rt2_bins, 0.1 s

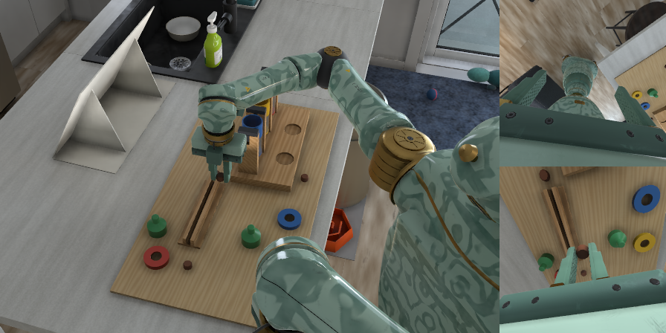R 315 -510 1070, 0 0 -100, -79 61 0, 20. L 435 49 1297, 0 0 -100, 0 -100 0, 110. Base. Camera 599 312 1983, -28 -64 -71, -92 40 0

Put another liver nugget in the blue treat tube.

0 116 117 136 128 128 128 214 128 128 128 128 128 128 0 128 128 128
